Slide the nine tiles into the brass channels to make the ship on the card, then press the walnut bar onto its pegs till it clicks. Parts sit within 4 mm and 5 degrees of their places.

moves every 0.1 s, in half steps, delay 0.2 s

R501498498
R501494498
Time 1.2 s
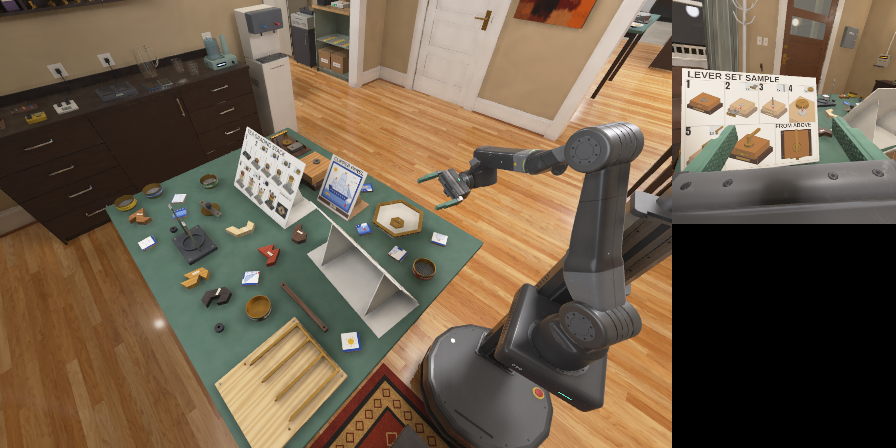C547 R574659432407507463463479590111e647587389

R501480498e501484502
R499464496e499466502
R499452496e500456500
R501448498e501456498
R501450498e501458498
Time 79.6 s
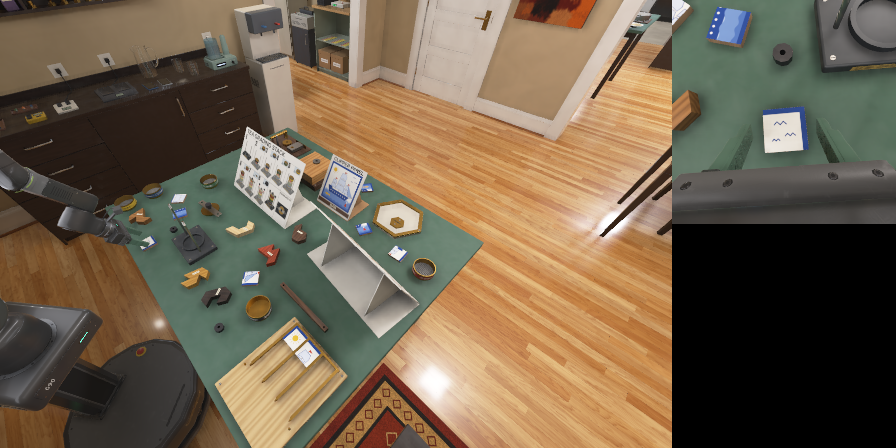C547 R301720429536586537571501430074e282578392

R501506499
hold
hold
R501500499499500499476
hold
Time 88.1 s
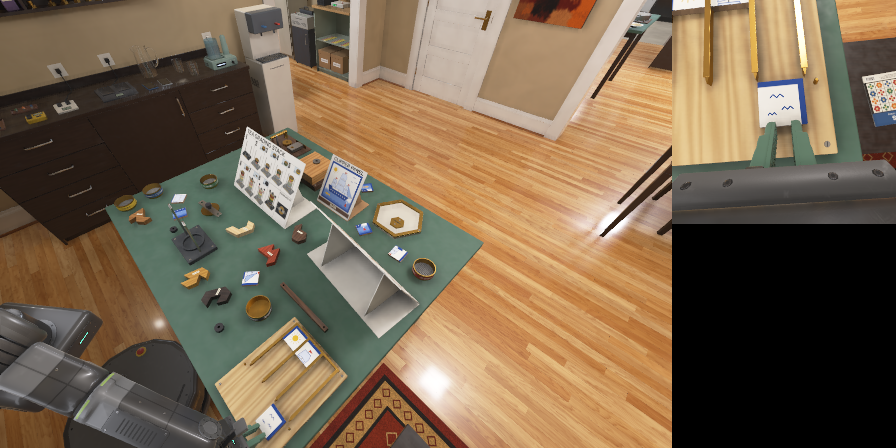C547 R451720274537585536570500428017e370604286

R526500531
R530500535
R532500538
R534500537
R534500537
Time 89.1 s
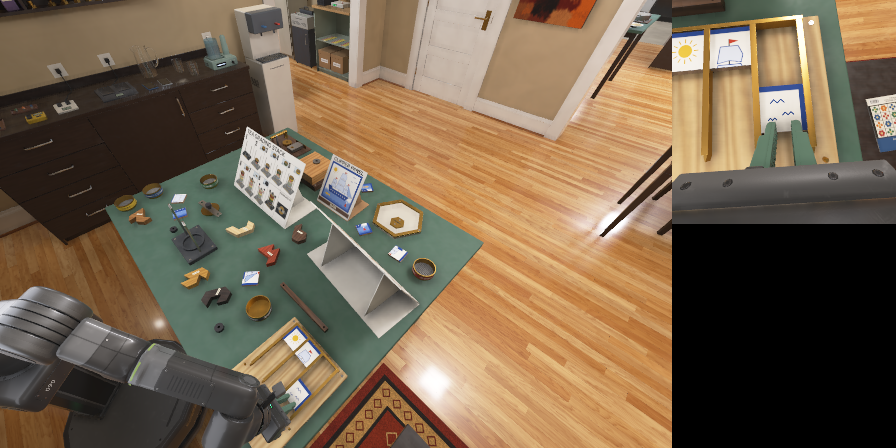C547 R469720291537586536570500428017e377612297

R533500535
R533500535
R533500535
R531500534
R524500529
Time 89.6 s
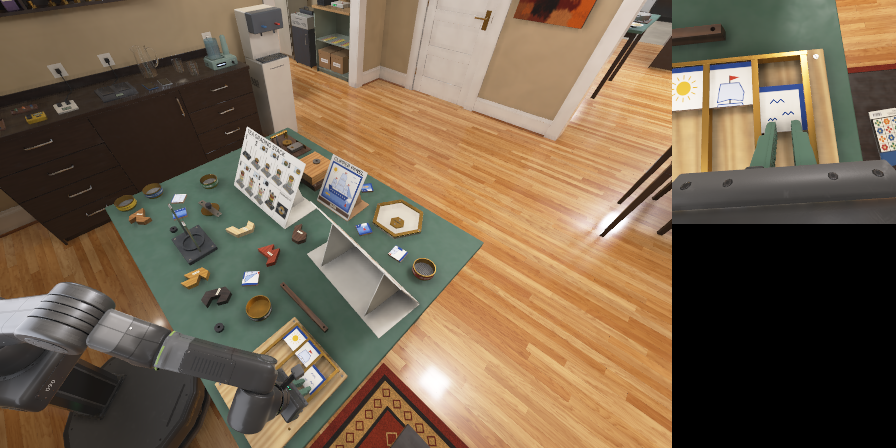C547 R478720301537586536570500428017e381619303

R515500519
R507500510
hold
hold
R490474493
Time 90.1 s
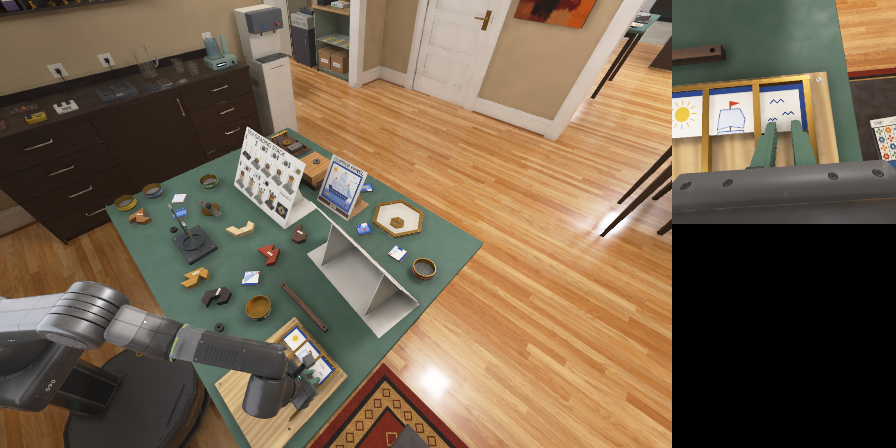C547 R483720305537586536570500428016e382622305

R479446486501500499500
R463422498512504495500
R449424525522510491540
R438444563530518489540
R430470595536526486540
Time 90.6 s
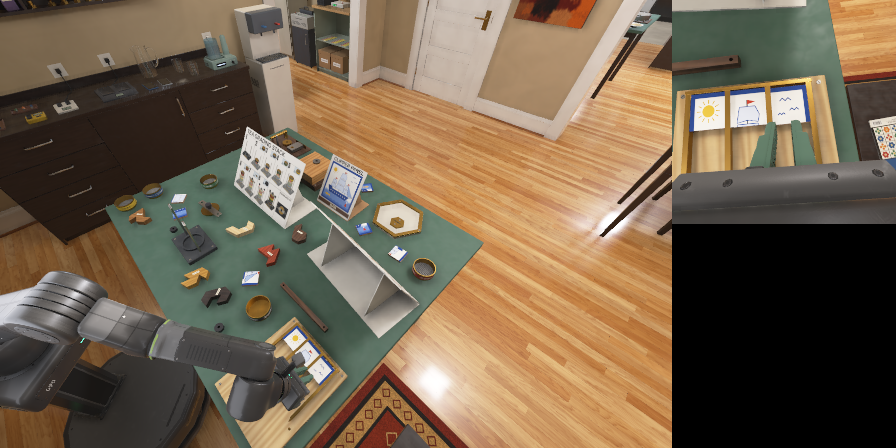C547 R476706306542581541567503426017e376606304

R426484606534532487540
R424486603530536491540
R422490602523540495540
R422494599516540499540
R421500597508540506540
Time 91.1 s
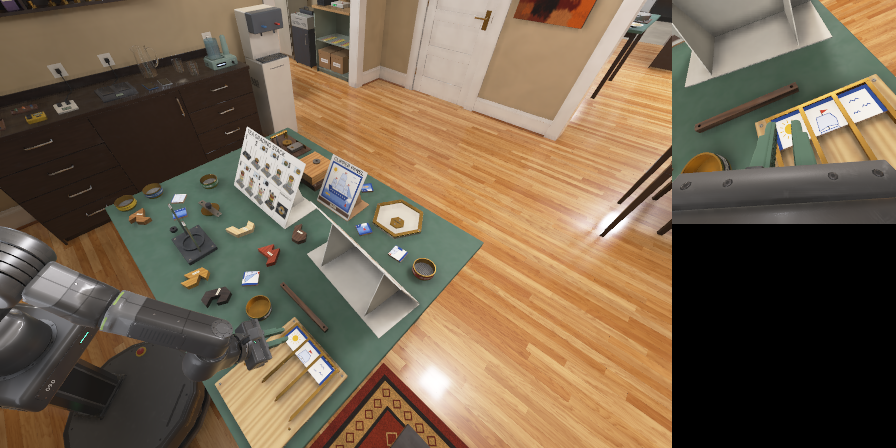C547 R457701333564563544542520412025e364587313

R420504596504536510528
R418508597495526513500
R415510597485514514500
R415512600475502512500
R414514598470496509500
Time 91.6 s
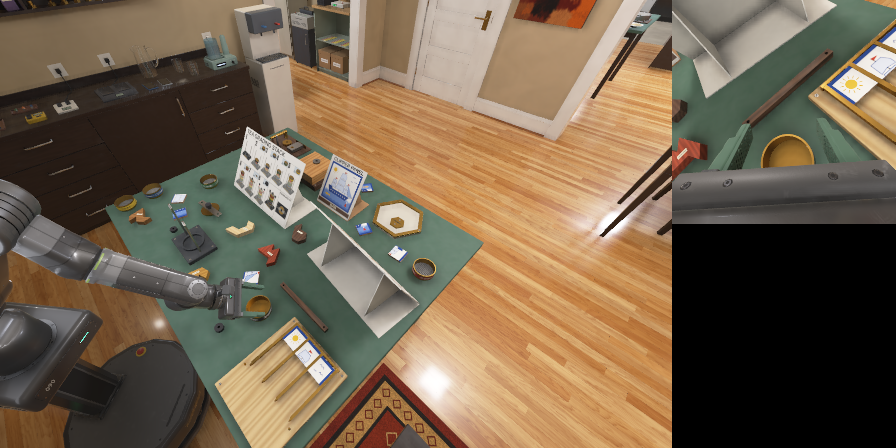C547 R436702359568569524514519403075e354578331

R415514597474500510500
R418514591480506513500
R432512574488510514500
R450510552495512513500
R472504526500508508500
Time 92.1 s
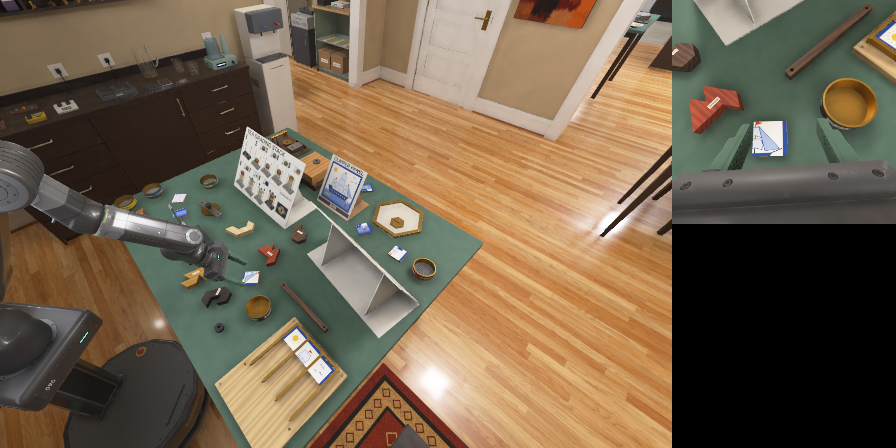C547 R415706385560579506510500401075e345576352

R490500507501502504500
hold
hold
hold
hold
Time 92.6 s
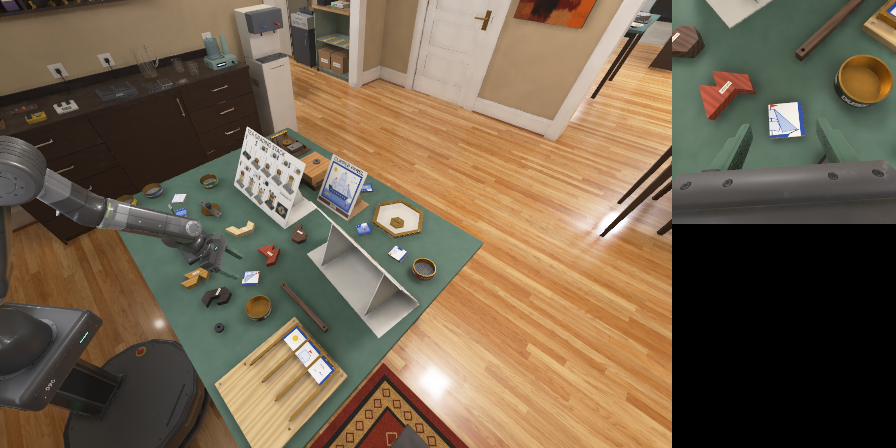C547 R411707388557582504507500400075e344576354

hold
R499498496
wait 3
R516526499
R531554498
R531562498
R521552499
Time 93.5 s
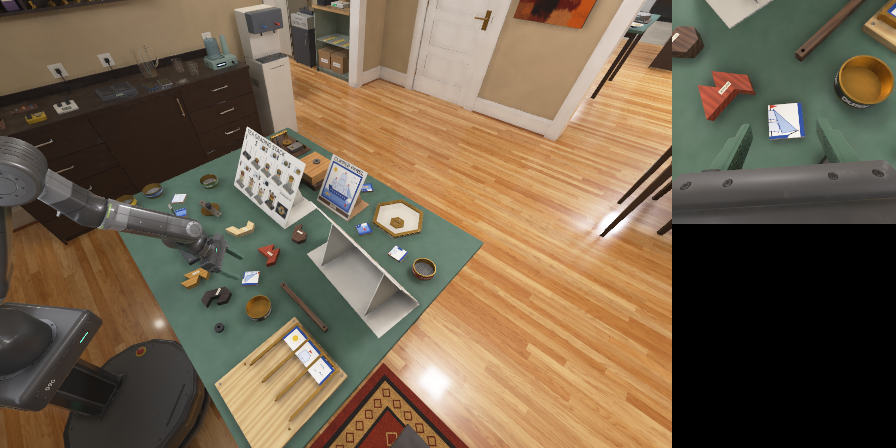C547 R414711388557582504507500400075e349581355

R511542498
R507536499
R504520499
hold
hold
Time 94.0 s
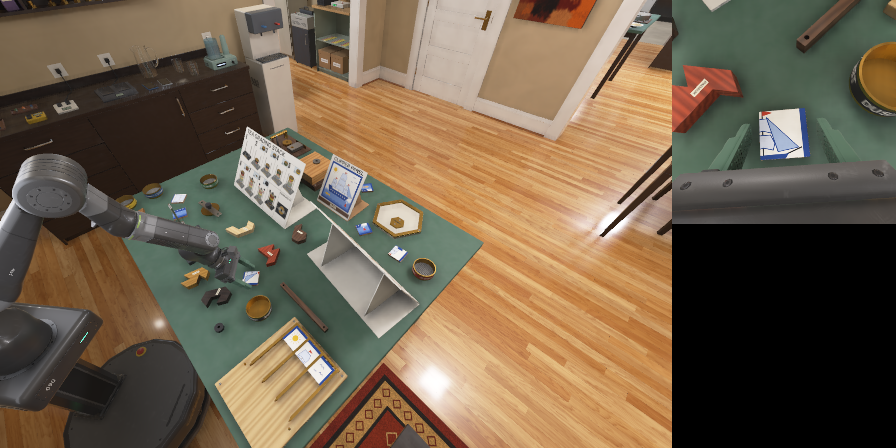C547 R419724388557582504507500400075e355590359

R496498498
hold
hold
R499498499500500500476
hold
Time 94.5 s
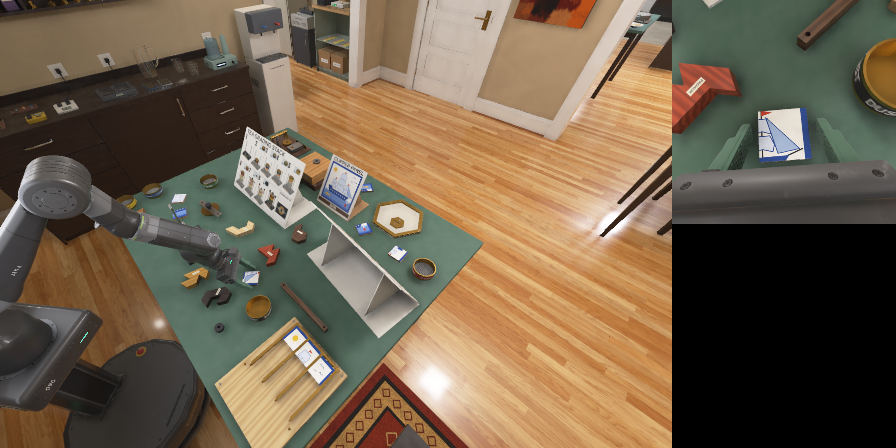C547 R419724388557582504507500400075e355590359

hold
hold
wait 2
R499492499500500500492
R499464499500500497500
R500432492503498494500
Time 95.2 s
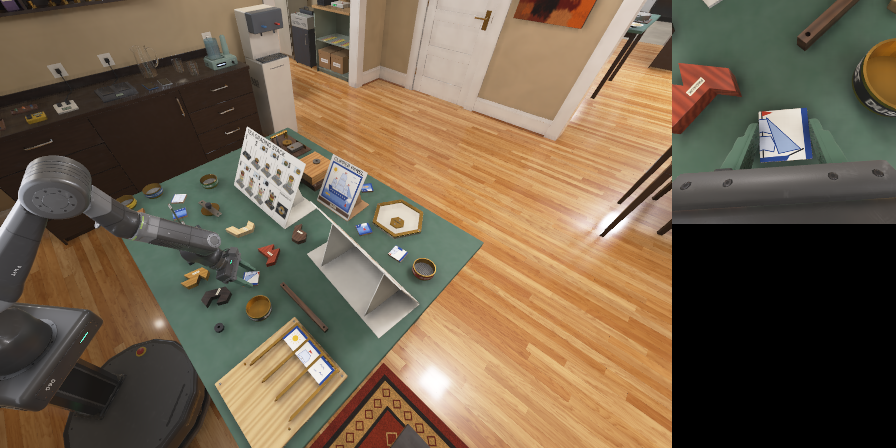C547 R419724388557582504507500400057e355590359

R508422468502492490500
R518430440502488487500
R528452415509490489500
R531468395514496492500
R534478384520504495500
